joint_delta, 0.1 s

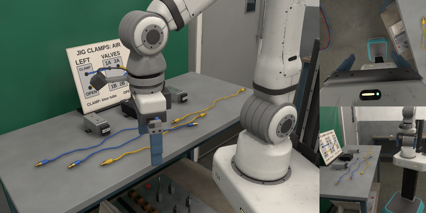R joints -13 -5 123 0 62 13, 400 79 284, 0 0 -100, 0 -100 0, 110. Torso joints 537. Base. Camera 497 558 598, -22 -87 -43, -96 26 -3

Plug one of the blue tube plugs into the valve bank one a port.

B500500487
